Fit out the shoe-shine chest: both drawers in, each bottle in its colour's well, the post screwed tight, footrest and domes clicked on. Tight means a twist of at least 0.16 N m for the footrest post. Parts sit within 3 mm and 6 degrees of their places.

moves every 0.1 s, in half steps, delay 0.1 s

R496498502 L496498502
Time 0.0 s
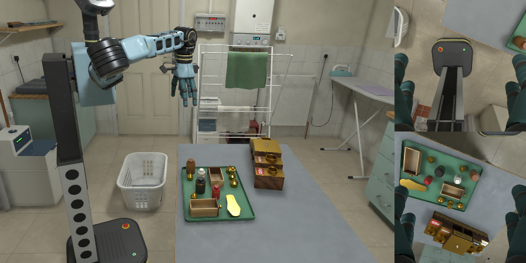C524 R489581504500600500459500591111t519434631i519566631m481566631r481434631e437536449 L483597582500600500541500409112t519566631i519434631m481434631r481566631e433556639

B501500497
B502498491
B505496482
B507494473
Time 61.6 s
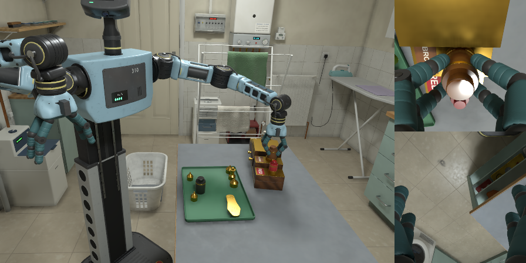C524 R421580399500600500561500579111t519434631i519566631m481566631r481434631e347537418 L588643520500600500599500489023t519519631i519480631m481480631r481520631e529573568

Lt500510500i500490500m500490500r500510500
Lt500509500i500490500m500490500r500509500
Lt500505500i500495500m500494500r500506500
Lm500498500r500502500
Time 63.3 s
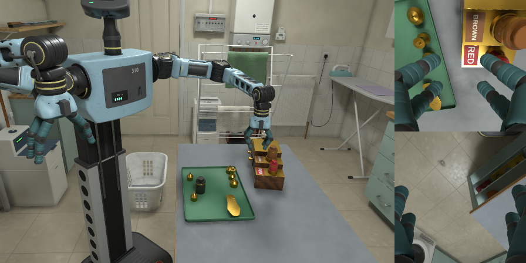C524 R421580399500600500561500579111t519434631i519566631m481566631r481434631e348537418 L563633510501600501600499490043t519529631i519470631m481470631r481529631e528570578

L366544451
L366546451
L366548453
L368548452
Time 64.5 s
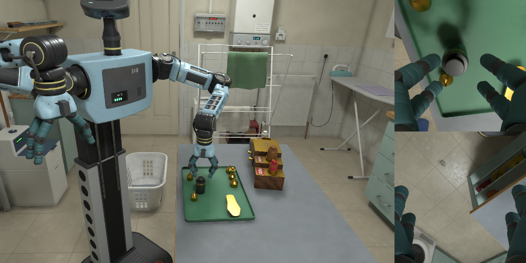C524 R421581399500600500561500579111t519434631i519566631m481566631r481434631e348537418 L509654490501600500600499491043t519529631i519470631m481470631r481529631e528582562

hold
hold
hold
L501512502t499496500i500505500m500504500r500495500
L501528502
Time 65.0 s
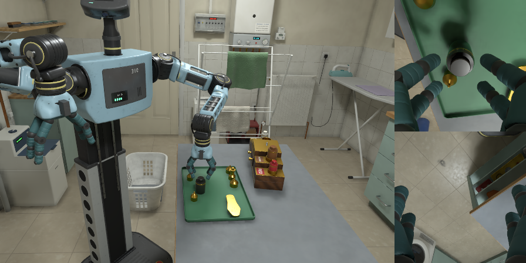C524 R421581399500600500561500579111t519434631i519566631m481566631r481434631e348537418 L509655489500600500600500491043t519529631i519471631m481470631r481529631e528583561

L501542502t500496500m500504500r500495500
L499550503t500496500i500504500m500504500r500495500
L499548503t500496500i500504500m500504500r500495500
L499542503t500496500i500504500m500504500r500495500
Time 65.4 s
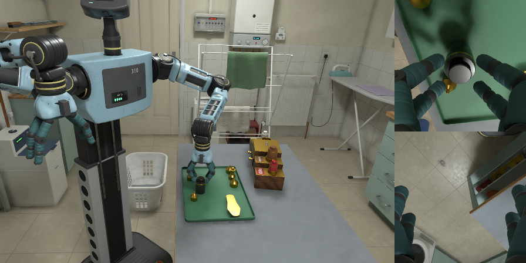C524 R421581399500600500561500579111t519434631i519566631m481566631r481434631e348537418 L509660489500600500600500491033t519525631i519475631m481474631r481524631e527585561

L499528503t500496500i500504500m500504500r500495500
Lt500496500i500504500m500504500r500495500
L499506503t500501500i500499500m500504500r500501500
L502500504t500499500i500504499m500503499r500496499
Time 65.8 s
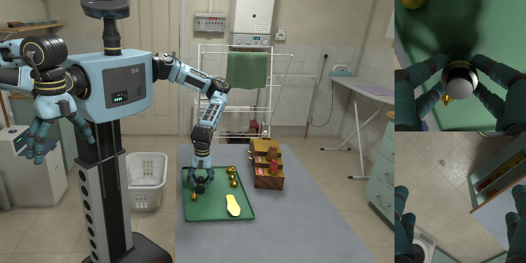C524 R421581399500600500561500579111t519434631i519566631m481566631r481434631e348537418 L509666489500600500600500491025t519520631i519479631m481479631r481519631e526587560

L511482511t500494498i500510497m500509497r500489496e506480510
L525462524t500491497i500514496m500512496r500485495e509470529
L549446547t500494498i500511497m500509497r500488496
L572438570m500510497
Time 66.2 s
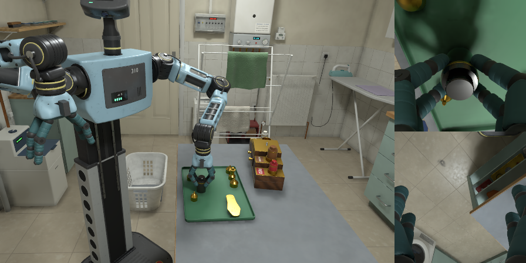C524 R421581399500600500561500579111t519434631i519566631m481566631r481434631e348537418 L511663491500600500600500491022t519519630i519480631m481480630r481518631e527584564

L586434586
L595434591t500494498i500513495m500512496r500487495
L598438594500502500500t500493498i500514495m500513496r500485495
L600440593t500492497i500515494m500514495r500484494
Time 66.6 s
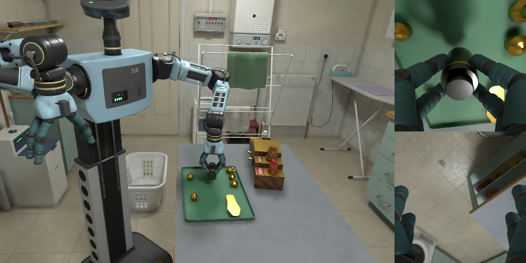C524 R421580399500600500561500579111t519434631i519566631m481566631r481434631e347537418 L524653504500600500600500491022t519519630i519481630m481480630r481518631e526576580

L599442596i500515495
L599440596
L599442596
L599442596
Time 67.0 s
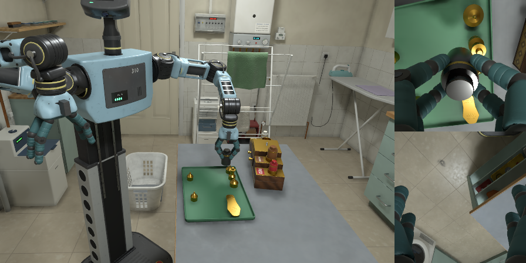C524 R421581399500600500561500579111t519434631i519566631m481566631r481434631e348537418 L541644518500600499600500490021t519518630i519481630m481481630r481518631e522570593

L601442595
L601444595
L601446595
L602448597
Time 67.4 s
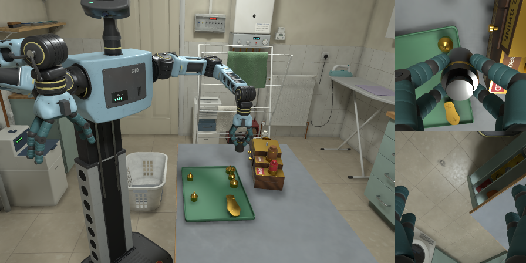C524 R421580399500600500561500579111t519434631i519566631m481566631r481434631e348537418 L557635533500600499600500490021t519518630i519481630m481481630r481518631e518567599

L602452597
L603460599
L603468601e510490492
L603482601502502499500
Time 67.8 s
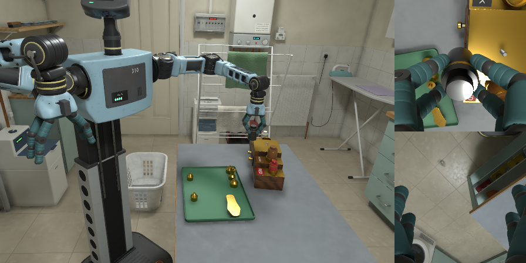C524 R421580399500600500561500579111t519434631i519566631m481566631r481434631e348537418 L573628549500600499600500490021t519518630i519481630m481481630r481518631e517565600

L599508596
L591536586
L567556564
L542564541
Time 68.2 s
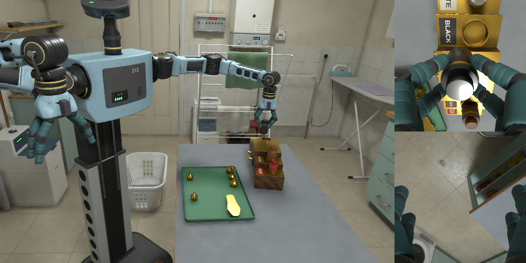C524 R421580400500600500561500579111t519434631i519566631m481566631r481434631e348537418 L589630563499600499599501489021t519518630i519481630m481481630r481518631e521566595

L519550520
hold
hold
hold
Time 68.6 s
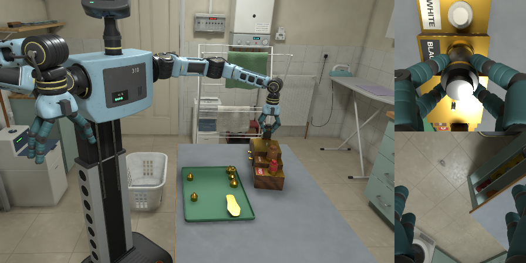C524 R421580400500600500561500579111t519434631i519566631m481566631r481434631e347537418 L593637567499600500599501489021t519518630i519481630m481481630r481518631e522568593

hold
Lt499493499i501515495m501514495r501484494
hold
hold
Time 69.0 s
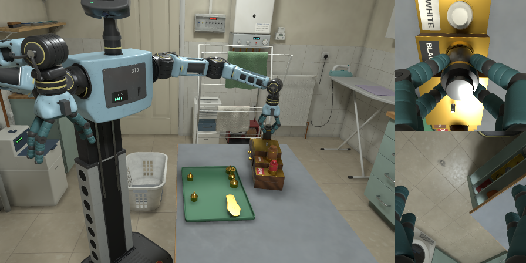C524 R421580399500600500561500579111t519434631i519566631m481566631r481434631e348537418 L593638567500600500599500489021t519518630i519481630m481481630r481518631e522568593

hold
L496496500
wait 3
L497502499
L497506499
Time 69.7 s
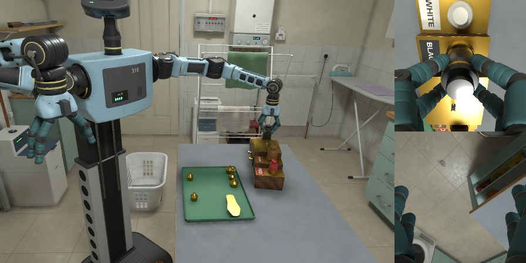C524 R421580399500600500561500579111t519434631i519566631m481566631r481434631e348537418 L593637567500600500599500489021t519518631i519481631m481481630r481518631e522568593

L497514499
L497522499
L497528499
L498528501
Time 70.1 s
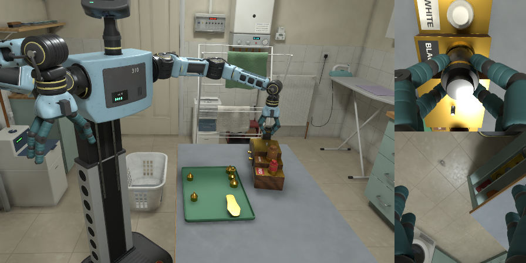C524 R421580399500600500561500579111t519434631i519566631m481566631r481434631e348537418 L593640566500600500599500489021t519518631i519481631m481481630r481518631e522569592

L497524499t499492497i501514495m501512496r501484494
hold
hold
hold
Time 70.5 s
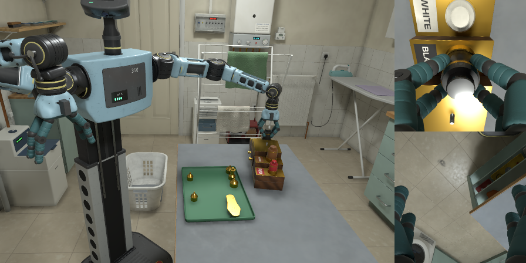C524 R421580399500600500561500579111t519434631i519566631m481566631r481434631e348537418 L593643567500600500599500490021t519518630i519481630m481482630r481517630e523570591

hold
hold
L497500499t500494498i501511496m501509497r501489496
Lt500498499i500504499m500503499r500496499
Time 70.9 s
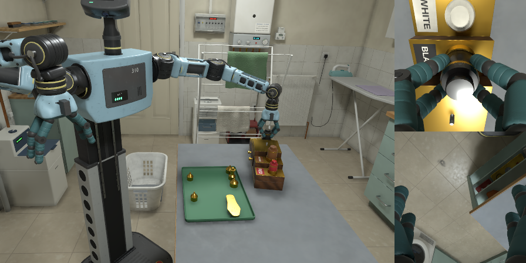C524 R421580400500600500561500579111t519434631i519566631m481566631r481434631e348537418 L593643567500600500599500489021t519518630i519481630m481482630r481517630e523570591

Lt500501500i500499500m500499500r500501500
Lt500503500i500497500m500497500r500503500
Lt500505500i500496500m500496500r500505500
hold
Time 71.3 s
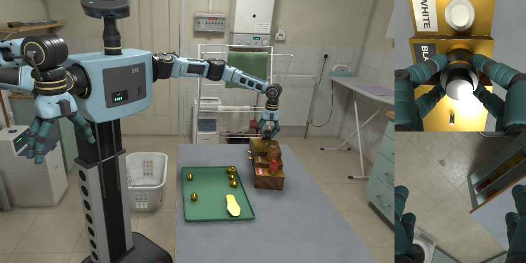C524 R421580399500600500561500579111t519434631i519566631m481566631r481434631e348537418 L593643566500600500599500489025t519520630i519479631m481479630r481519631e523570591

Li500498500
Lm500498500r500503500
L498494501t500501500i500499500
L498472501t500501500r500502500
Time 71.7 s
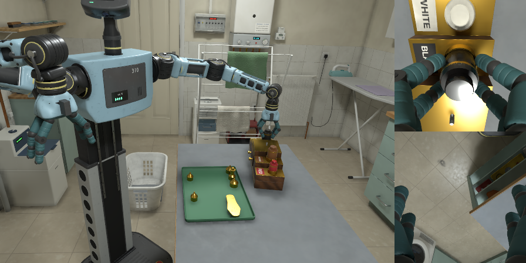C524 R421580399500600500561500579111t519434631i519566631m481566631r481434631e348537418 L593644566500600500599500489032t519524630i519476631m481476630r481524631e523570591

L495448498t500501500
L481424484500498500500t500501501m500499501
L462416466500496500500
L438436439500494500500i500499500
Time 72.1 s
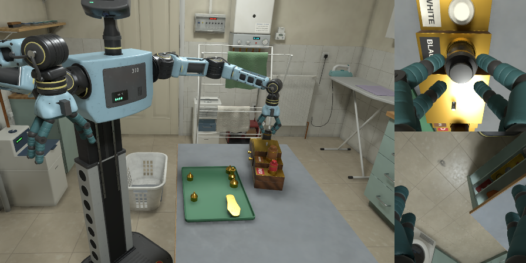C524 R421580399500600500561500579111t519434631i519566631m481566631r481434631e348537418 L592636565500600500599500490034t519525631i519475631m481475631r481525631e522568593

L419466418500492500500
L407498404500492500500
L400518398499490503500
L400530398499490503500
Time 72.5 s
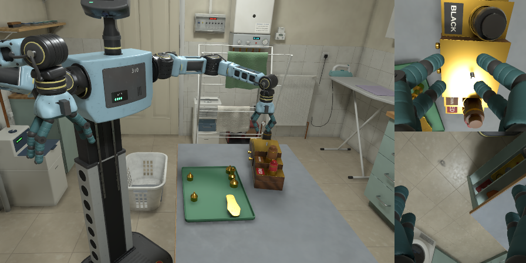C524 R421580399500600500561500579111t519434631i519566631m481566631r481434631e348537418 L578631550501600500600499494035t519526631i519474631m481474631r481525631e519566598

L399536399499490503500e508506488
L400540398499492503500e513504480
L400544398498492501500e517510472
L404552401498492501500
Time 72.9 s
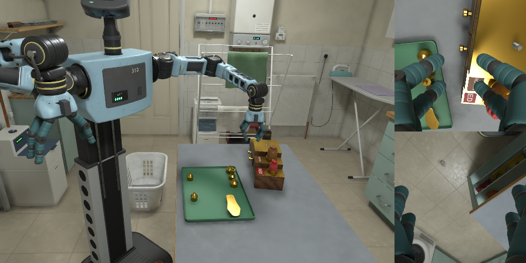C524 R421580399500600500561500579111t519434631i519566631m481566631r481434631e348536418 L565636536501600501600499499035t519526631i519474631m481474631r481525631e519567597

L405560403498492501500
L412572410498492501500
L421584422499492503500
L440584442
